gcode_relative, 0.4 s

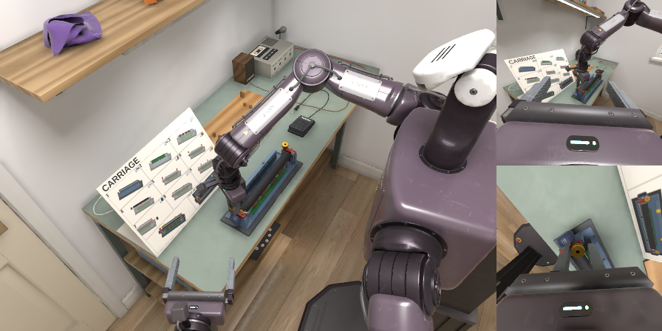R 536 -28 98, 0 0 -100, 81 -58 0, 33. L 443 277 334, 36 -93 -10, -93 -36 1, 110. Base. Camera 182 539 1032, 30 -59 -75, -92 -40 -5

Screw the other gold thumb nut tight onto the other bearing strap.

T1 G91 G1 X-0.1 Y0.5 Z0.1 A0.0 B0.1 C42.6 S0.2
